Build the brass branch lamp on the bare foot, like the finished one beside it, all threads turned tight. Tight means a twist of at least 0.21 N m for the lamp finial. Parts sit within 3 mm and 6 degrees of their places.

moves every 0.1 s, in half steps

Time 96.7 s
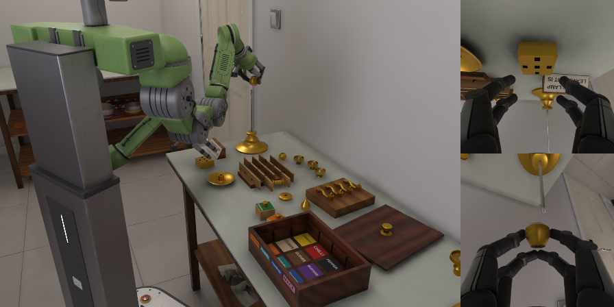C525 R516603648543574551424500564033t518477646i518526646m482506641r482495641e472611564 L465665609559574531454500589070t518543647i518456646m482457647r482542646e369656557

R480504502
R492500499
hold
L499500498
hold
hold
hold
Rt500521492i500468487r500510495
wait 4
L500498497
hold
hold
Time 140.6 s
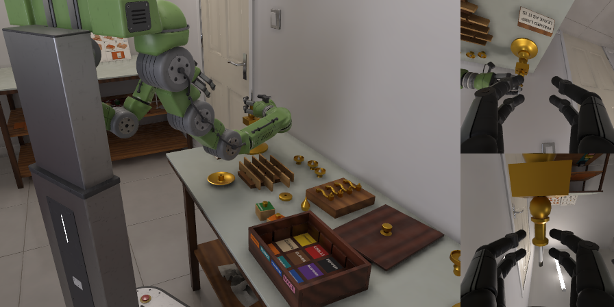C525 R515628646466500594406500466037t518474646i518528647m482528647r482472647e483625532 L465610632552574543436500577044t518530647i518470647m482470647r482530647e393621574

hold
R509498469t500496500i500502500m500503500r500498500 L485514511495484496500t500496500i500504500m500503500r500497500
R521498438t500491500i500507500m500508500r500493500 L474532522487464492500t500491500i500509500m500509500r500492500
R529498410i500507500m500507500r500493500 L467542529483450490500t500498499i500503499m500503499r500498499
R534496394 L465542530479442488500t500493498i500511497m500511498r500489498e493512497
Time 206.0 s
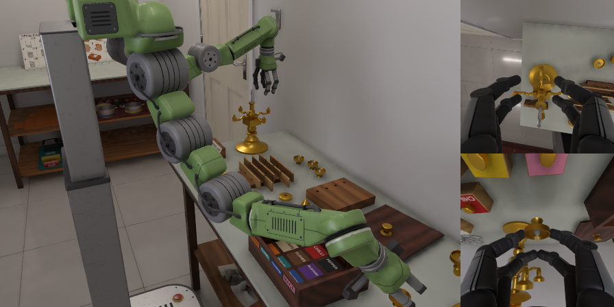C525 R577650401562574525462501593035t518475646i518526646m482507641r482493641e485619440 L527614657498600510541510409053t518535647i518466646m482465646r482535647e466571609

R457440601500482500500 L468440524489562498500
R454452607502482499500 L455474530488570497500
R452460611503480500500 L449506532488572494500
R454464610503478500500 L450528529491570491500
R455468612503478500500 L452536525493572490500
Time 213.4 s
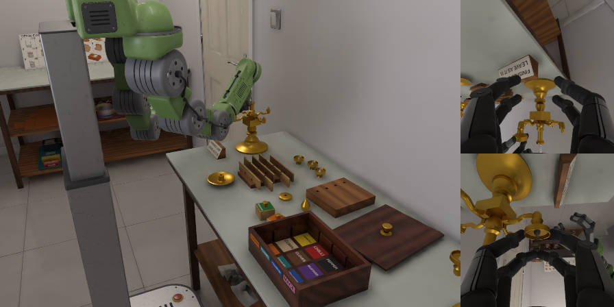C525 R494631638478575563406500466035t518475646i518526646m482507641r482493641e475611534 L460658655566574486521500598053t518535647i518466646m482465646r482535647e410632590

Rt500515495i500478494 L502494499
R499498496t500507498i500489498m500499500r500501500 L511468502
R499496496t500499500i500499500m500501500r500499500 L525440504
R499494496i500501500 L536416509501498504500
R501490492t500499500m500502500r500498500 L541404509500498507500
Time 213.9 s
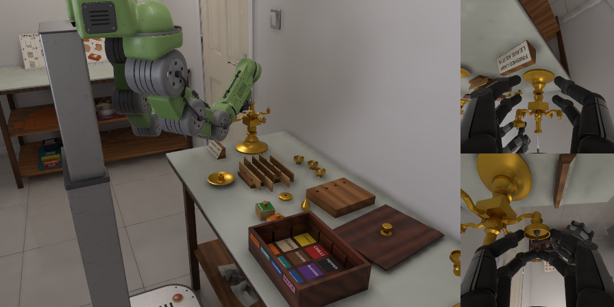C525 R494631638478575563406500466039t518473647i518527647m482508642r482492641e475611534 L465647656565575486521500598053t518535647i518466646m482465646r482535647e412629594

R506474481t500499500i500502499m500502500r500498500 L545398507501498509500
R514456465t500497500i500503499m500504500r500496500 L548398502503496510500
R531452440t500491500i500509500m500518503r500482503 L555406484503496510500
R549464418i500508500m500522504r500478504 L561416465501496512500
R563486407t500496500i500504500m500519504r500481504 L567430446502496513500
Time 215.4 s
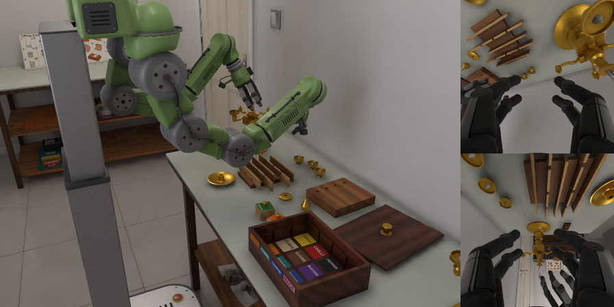C525 R541635577477574563406500466054t518465647i518535647m482534646r482466646e492618504 L516620612548588499504499600053t518535647i518466646m482465646r482535647e432611583

R570524417 L578562461500486483500
R562524425 L578568471501488484500
R553520437 L576572479501488484500
R539514452 L575576488501488484500
R525508467 L573578491501488484500
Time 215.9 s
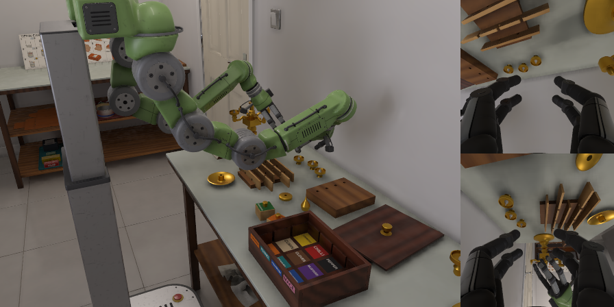C525 R557641559477574563406500466054t518465647i518535647m482534646r482466646e500615496 L538639605558581506492499600053t518535647i518466646m482465646r482535647e435620579

R513504481e509494496 L572580497499488486500e522534496
R506500491e509498499 L568580502501490487500e516520501
R500500497 L561572505502492489500
L552564507500494490500
L537548507500496493500
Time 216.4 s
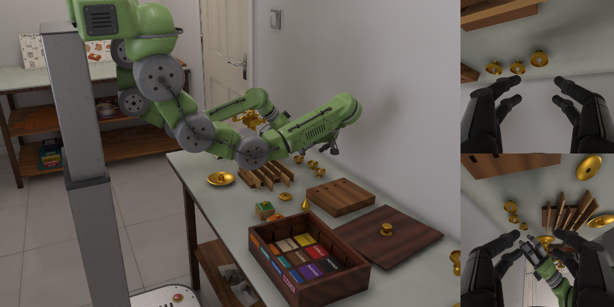C525 R559642556478574563406500466054t518465647i518535647m482534646r482466646e501615495 L556659604565575511484500599053t518535647i518466646m482465646r482535647e441624579

L525534507
L514520505
L505510504
hold
hold
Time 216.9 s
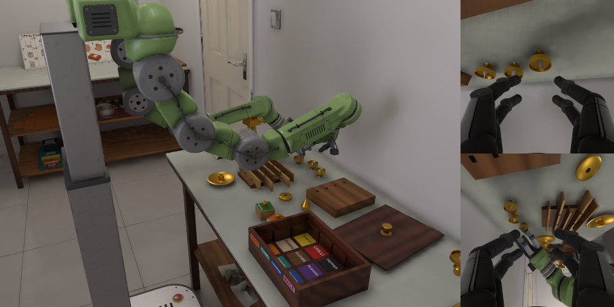C525 R559642556478575563406500466054t518465647i518535647m482534646r482466646e501615495 L561664605566574511483500599053t518535647i518466646m482465646r482535647e444624579

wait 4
R498498501 L498500501
hold
L498498501
hold
hold
L496520501
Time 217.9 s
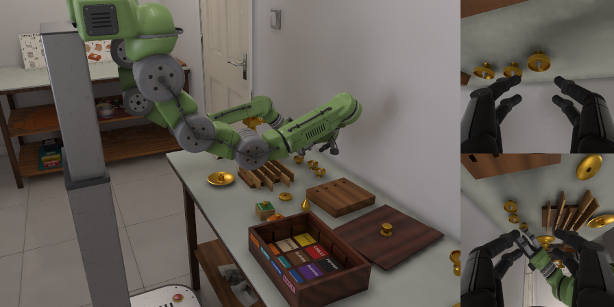C525 R559642556478574563406500466054t518465647i518535647m482534646r482466646e501615496 L561664605566574511483500599053t518535647i518466646m482465646r482535647e444624579

L496542501
L496542501
L498526501
L497514500
hold
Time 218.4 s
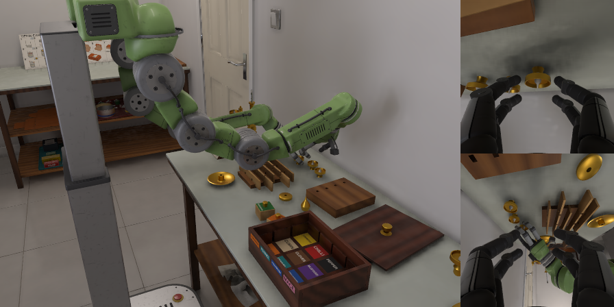C525 R559642556478575563406500466054t518465647i518535647m482534646r482466646e501615496 L560673606566574511483500599053t518535647i518466646m482465646r482535647e444626579

L497498500
hold
Lt500497500i500502500m500503500r500497500
Lt500492500i500508500m500508500r500491500
Lt500488500i500512500m500512500r500488500
Lt500488500i500512500m500512500r500488500
Lt500500499i500501500m500501500r500499500
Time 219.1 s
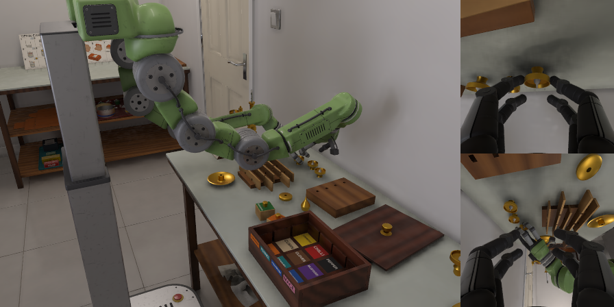C525 R559642556478575563406500466054t518465647i518535647m482534646r482466646e501615496 L560673606566574511483500599038t518526647i518472647m482476647r482524647e444626579

Lt500495498i500509497m500505498r500494498
Lt500489496i500518494m500512495r500487495
Lt500485495i500521493m500517494r500483493
R498500504500502500500 L499494498m500512496r500488495
R504510529500512500500 L497480500t500482495i500523493m500509497r500491497
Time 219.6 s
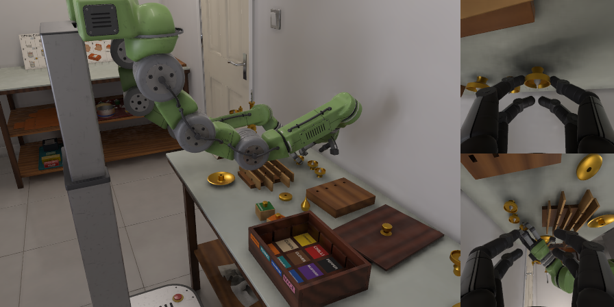C525 R559642557478574563406500467054t518465647i518535647m482534646r482466646e501615496 L560673606566574511483500599036t518526646i518474646m482491641r482508641e444626579

R511522556500524500500e498502511 L497460502m500505499r500495499e504500502
R517534581500538500500 L488432514500496500500t500483495r500497500
R523542597502548499500 L476410525500492500500
R524548601502554499500 L463400537500490500500
R522550598500556497500 L457398546500490500500i500525492
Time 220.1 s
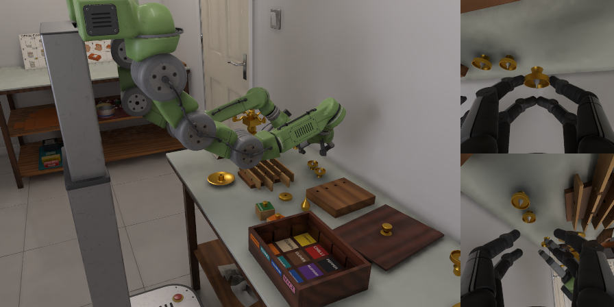C525 R566652578500574567400499501054t518465647i518535647m482534646r482466646e497618503 L556654611566574514479500598036t518525646i518473646m482493641r482506641e442624580

R518548583500550497500 L452400550500488500500
R517544567500540497500 L452402552500488500500
R512538548502528499500 L450404554498486501500
R505530531502518499500 L450404554498486501500
R502518516500510497500 L447408556501486502500
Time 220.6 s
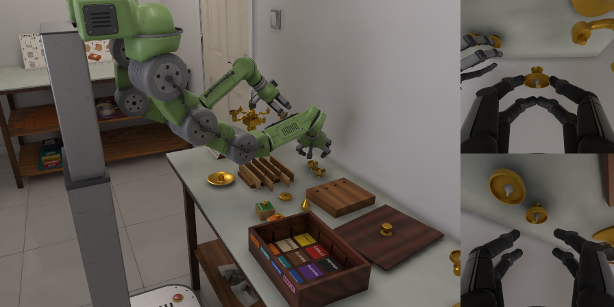C525 R570663595521574563405499532054t518465647i518535647m482534646r482466646e493618511 L543628625564574521468501595036t518525646i518473646m482493641r482506641e441618584

R500506507500506497500e499498506 L445408557501484502500e510474527
Re501496502 L442412560500484500500
L441414562500484500500
L438420565500486500500
L438424567501486502500
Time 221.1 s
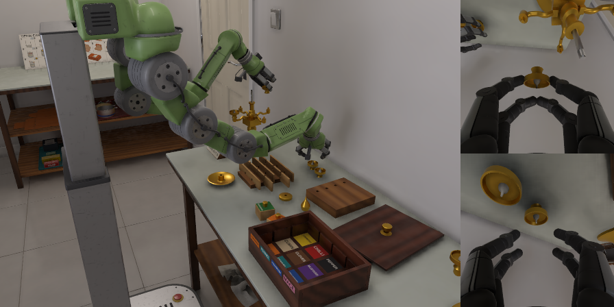C525 R571664596523574563406500534054t518465647i518535647m482534646r482466646e493618512 L528606642561574530455500590036t518525646i518473646m482493641r482506641e441610592

L433430571501484502500
L430438573500484500500
L426452576500486500500
L426470576500488500500
L435516564500488500500
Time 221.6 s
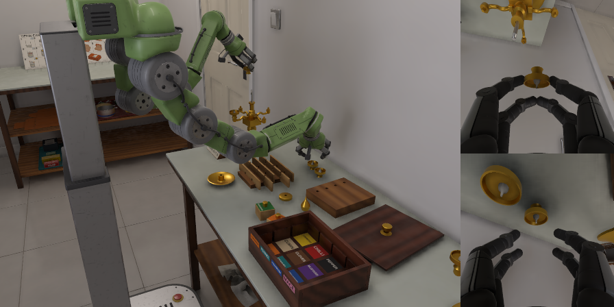C525 R571664596523574563406500534054t518465647i518535647m482534646r482466646e493618512 L510592663556574537444501583036t518525646i518473646m482493641r482506641e438602602

L449560549501486502500
L472592523501488502500
L490602500500490500500
L502598489
L503582488503496500500
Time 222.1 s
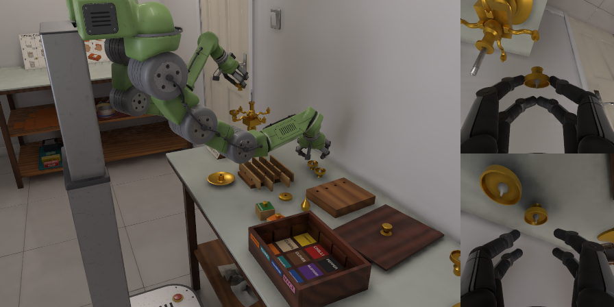C525 R571664596523574563406500534054t518465647i518535647m482534646r482466646e493618512 L503614670552574542437501578036t518525646i518473646m482493641r482506641e431615596

L502560489
L500540493
L499524496
L499510496
L499502496
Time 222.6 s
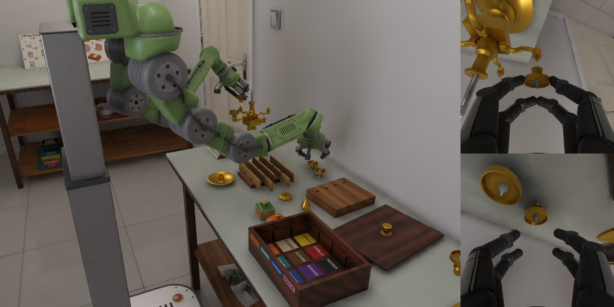C525 R571664596523574563406500534054t518465647i518535647m482534646r482466646e493618512 L504625668552574543436500577036t518525646i518473646m482493641r482506641e428620592

hold
hold
hold
hold
hold
hold
hold
hold
R499498496 L499496496
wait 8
R499500498
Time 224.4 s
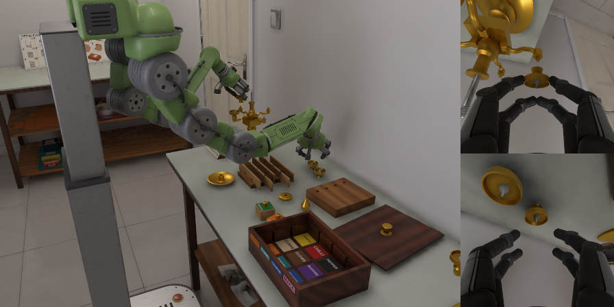C525 R571664595523574563406500534054t518465647i518535647m482534646r482466646e493618512 L504625668552574543436500577036t518525646i518473646m482493641r482506641e428620592

R498506497 L498500497
R498510497
R499510496 L498500497
R500508497 L498500497
R499508498 L498502497
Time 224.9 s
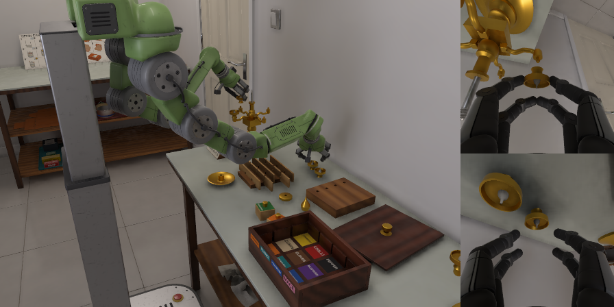C525 R571667595523574563406500534054t518465647i518535647m482534646r482466646e493618512 L503626668552574543436500577036t518525646i518473646m482493641r482506641e427620592

R499508498
R498510497 L496500495
R498510497 L496500495
R498510497 L498502497
R499510498 L499502498
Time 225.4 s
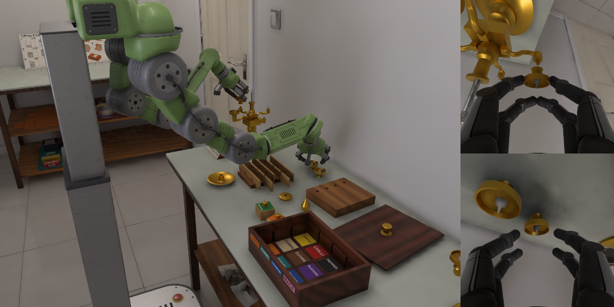C525 R571670595523574563406500534054t518465647i518535647m482534646r482466646e493619512 L503627668552574543436500577036t518525646i518473646m482493641r482506641e427621591

R499510498 L499504498
R499506498 L499504498
R498502497 L499506498
L498508497
L498508497
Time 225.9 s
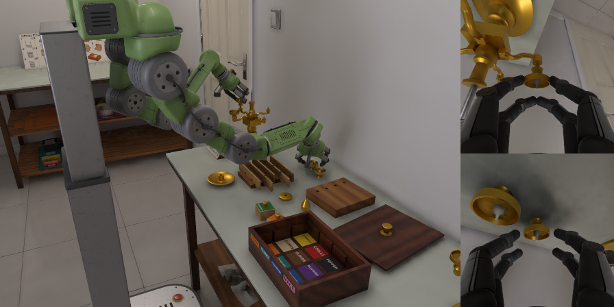C525 R571672595523574563406500534054t518465647i518535647m482534646r482466646e493619512 L503629668552574543436500577036t518525646i518473646m482493641r482506641e426621591

L499508496
L500508497
L499510498
L499512498
L498508497
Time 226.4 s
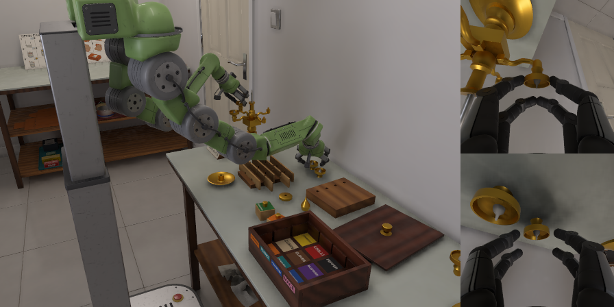C525 R571672595523574563406500534054t518465647i518535647m482534646r482466646e493619512 L503632668552574543436500577036t518525647i518473646m482493641r482506641e426622590

hold
hold
hold
Rt500502500i500498500m500499500r500501500 L500500497t500486496i500521494m500502499r500498499
Rt500507500i500493500m500493500r500507500 Lt500494499i500509498m500501500r500499500
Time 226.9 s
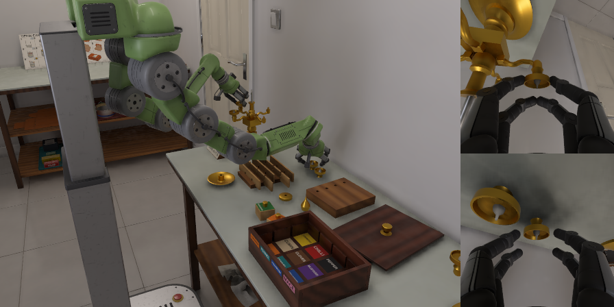C525 R571672595523574563406500534052t518466647i518534647m482534646r482466646e493619512 L503632668552574543436500577036t518526647i518474646m482493641r482506641e426623590

Rt500512500i500488500m500488500r500512500 Lt500500499i500499500m500499500r500501500
Rt500512500i500488500m500488500r500512500 Lt500501500m500499500
Rt500501500i500499500m500499500r500501500 Lt500501500i500498500m500498500r500502500
Rt500504498i500492497m500495498r500504498 Lt500501500i500498500m500498500r500503500
Rt500510496i500483494m500488495r500512495 Lt500503500i500496500m500494501r500506501
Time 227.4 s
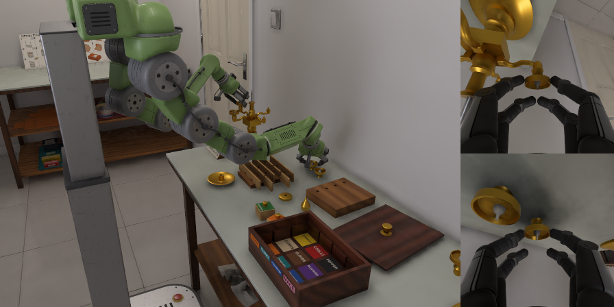C525 R571672595523574563406500534037t518474647i518527646m482522645r482477645e493619512 L503633668552574543436500577042t518529647i518471647m482490642r482509641e426623590

Rt500514495i500479493m500483494r500517494 Lt500510500i500491500m500480504r500520504
Lm500479504r500522504
Rt500517495i500477493m500490497r500510497 Lt500504499i500496500m500483503r500518503
R499498498m500495499r500505499 Lt500499500i500501500m500490502r500510502
Lt500498500m500495501r500505501
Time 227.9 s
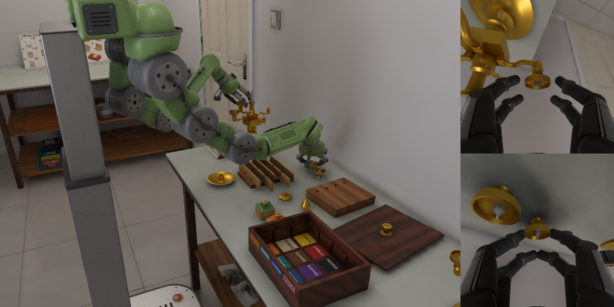C525 R571672595523574563406500534035t518475646i518526646m482507641r482493641e493619512 L503633668552574543436500577056t518536647i518464647m482467647r482533646e426623590

L498496497i500501500m500497500r500503501
R499484498 L486478488
R497464500 L472452476m500499500e495494496
R483436507500492500500 L464422467500504500500e500488503
R466414517500484500500e500492507 L464400464500508500500e503470510
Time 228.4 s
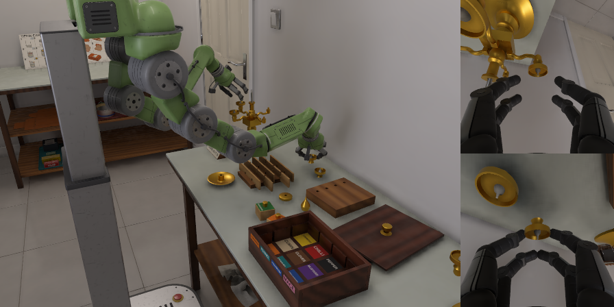C525 R569662597521574564405500531035t518475646i518526646m482507641r482493641e492618512 L498620663553574542438500578054t518535647i518465647m482465647r482534647e424622589

R451404531500476500500e502492516 L469390468498512501500
R438410540500470500500 L474386472498516501500
R432410547501466502500 L481382474500518500500
R428416550501464502500 L482384476500518500500
R426418551500464500500 L477398462498518501500
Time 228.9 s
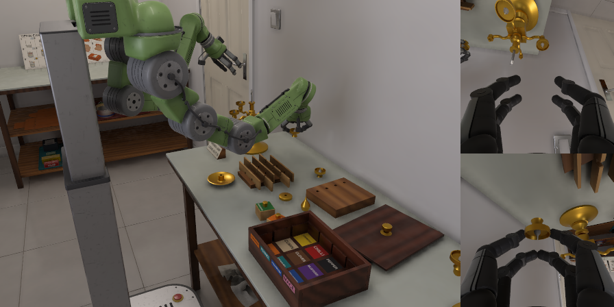C525 R551640609502574567400500503035t518475646i518526646m482507641r482493641e493614517 L492590655558574534450500586054t518535647i518465647m482465647r482534647e427606595

R422420552500462500500 L468420446498518501500e495456506
R420428556501462502500 L466472443500516500500e485498489
R421440558501466502500 L470526452500512500500
R427458556500472500500 L480550465498510501500
R434474553500478500500 L488544477
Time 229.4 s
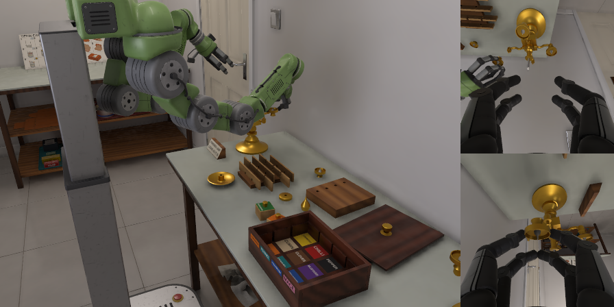C525 R531624625482574565404500473035t518475646i518526646m482507641r482493641e493603529 L485590644561574527460500592054t518535647i518465647m482465647r482534647e422606590

R450492544500482500500 L494528485500504500500
R465502530500488500500 L496514491
R480504517501494502500 L498504494
R489502505 L499500496
R494500499
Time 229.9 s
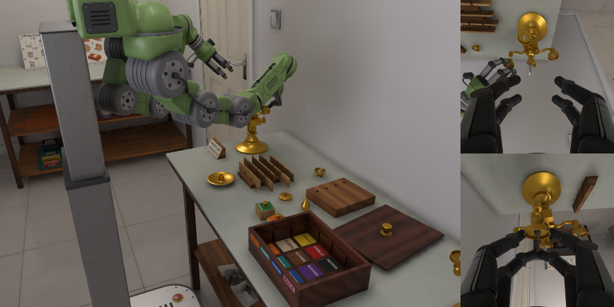C525 R524625631477574563406500466035t518475646i518526646m482507641r482493641e491600534 L484594642562574526461500592054t518535647i518465647m482465647r482534647e420609588

hold
hold
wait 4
R499498496
R501502494
R501508494
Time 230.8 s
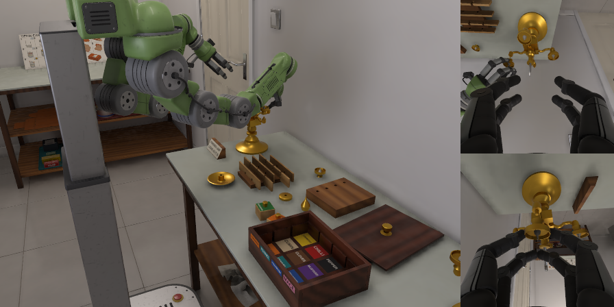C525 R524626631477574563406500466035t518475646i518526646m482507641r482493641e491600534 L484594642562574526461500592054t518535647i518465647m482465647r482534647e420609588

R501510494
R499510496
R498508497
R498508497
R499508498
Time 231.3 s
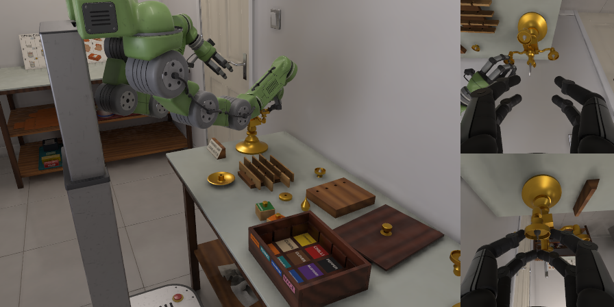C525 R524629631477574563406500466035t518475646i518526646m482507641r482493641e491601533 L484594642562574526461500592054t518535647i518465647m482465647r482534647e420609588

R500510497
R500508497
R498508497
R498506497
hold
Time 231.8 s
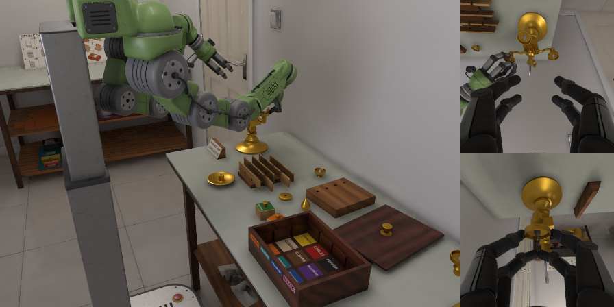C525 R524631631477574563406500466035t518475646i518526646m482507641r482493641e490602533 L484594642562574526461500592054t518535647i518465647m482465647r482534647e420609588

hold
Rt500509498i500486497m500499500r500501500
R499498496t500501500i500499500m500499500r500501500
Rt500499500i500501500m500501500r500499500
R501492492t500499500i500501500m500502500r500498500 L503500493
R506476481t500498500i500501500m500503500r500497500 L524516478
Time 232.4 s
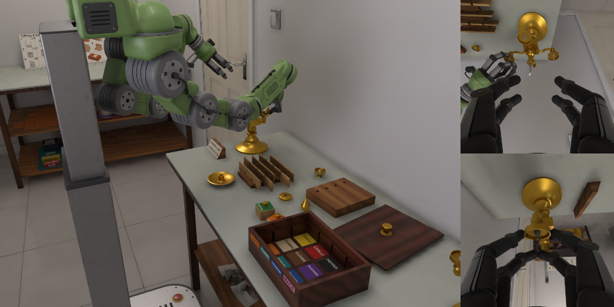C525 R524631630477574563406500466039t518473647i518528647m482508641r482492641e491602533 L485594642562574526461500592054t518535647i518465647m482465647r482534647e420609588

R510460466t500498499i500502499m500503500r500497500 L549534462
R507458435500498500500t500493500i500507500m500515503r500485503 L571548448500502500500
R501470410500496500500t500492500i500509500m500521504r500479504 L584556439
R495498395500494500500t500495500i500505500m500520504r500480504 L588560434
R488522388500494500500i500501500m500513503r500487503 L588560434499502498500
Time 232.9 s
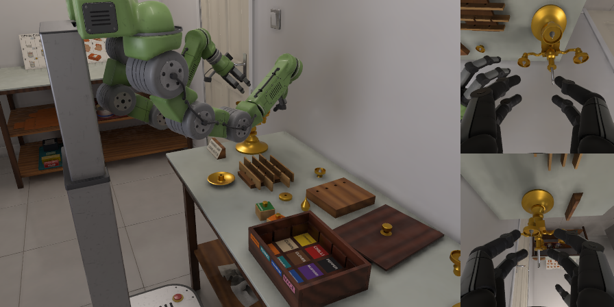C525 R525624612477574563406501465054t518465647i518536647m482527645r482472645e490609523 L504607629562574526462500592054t518535647i518465647m482465647r482534647e425619582

R482538387498492501500m500507501 L586560435
R480544391498492501500r500497501 L587560436
R478548392498492501500m500502500r500498500 L587562436502502499500
R478550392498492501500 L587562436
R480550394500490503500 L587560436499502498500
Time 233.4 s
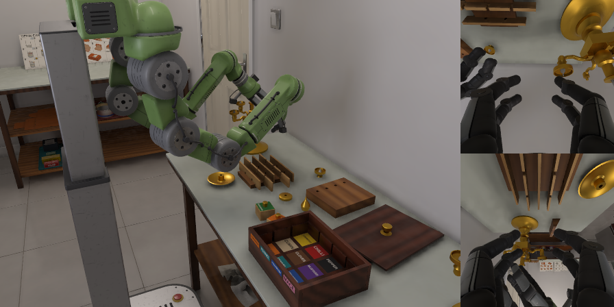C525 R520636583474574562408501460054t518465646i518535647m482534646r482466647e480623504 L527624612562574525463499593054t518535647i518465647m482465647r482534647e431625577

R480550394500490503500e465538441 L589562435499504498500e520502493
R480550394498492501500 L589562438
R478550392500492500500 L589562438
R479548396500492500500 L586562438
R480548401498492501500 L584564439499502498500
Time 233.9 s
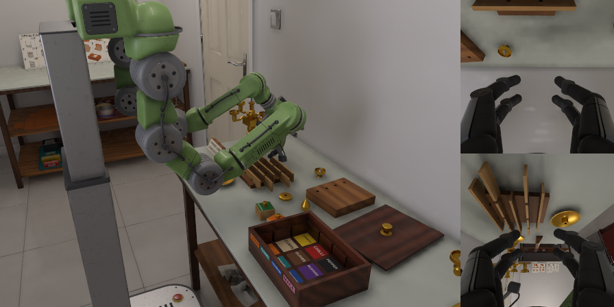C525 R515649555469574560411501454054t518465646i518535647m482534646r482465647e468631489 L552641595562574524464500593054t518535647i518465647m482465647r482534647e441624573

R483542411498494501500 L585568440
R485536425498494501500 L580568444
R486528443 L571564451500502500500
R489520461e482488489 L558558460e549494486
R494512478 L540548473
